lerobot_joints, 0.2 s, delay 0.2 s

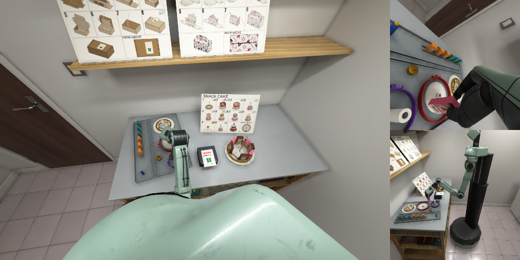R joints 37 6 123 17 -87 -58, 520 -264 951, 15 -41 -90, 95 30 2, 5, tips 20 38 148, 22 70 150, 8 54 77, -14 51 68. Torso joints 668. Base. Head -43 52. Camera 85 -51 1641, 45 -42 -79, -68 -73 0
{"j1.pos": 37.1, "j2.pos": 5.7, "j3.pos": 122.8, "j4.pos": 17.4, "j5.pos": -86.5, "j6.pos": -57.6, "grip.pos": 4, "thumb_x.pos": 19.6, "thumb_y.pos": 38.4, "thumb_z.pos": 148.2, "index_x.pos": 21.6, "index_y.pos": 70.5, "index_z.pos": 149.9, "middle_x.pos": 8.1, "middle_y.pos": 53.7, "middle_z.pos": 76.5, "ring_x.pos": -13.6, "ring_y.pos": 50.7, "ring_z.pos": 67.7, "t1.pos": 668.0, "forward.pos": 0.0, "left.pos": 0.0, "turn_left.pos": 0.0, "pan.pos": -42.9, "tilt.pos": 51.9}

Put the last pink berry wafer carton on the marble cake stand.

{"j1.pos": 40.2, "j2.pos": 3.5, "j3.pos": 127.4, "j4.pos": 8.5, "j5.pos": -86.7, "j6.pos": -47.4, "grip.pos": 0, "thumb_x.pos": 20.6, "thumb_y.pos": 47.7, "thumb_z.pos": 145.6, "index_x.pos": 23.3, "index_y.pos": 61.5, "index_z.pos": 147.0, "middle_x.pos": 8.1, "middle_y.pos": 53.7, "middle_z.pos": 76.4, "ring_x.pos": -13.6, "ring_y.pos": 50.7, "ring_z.pos": 67.6, "t1.pos": 668.0, "forward.pos": 0.0, "left.pos": 0.0, "turn_left.pos": 0.0, "pan.pos": -43.0, "tilt.pos": 51.9}
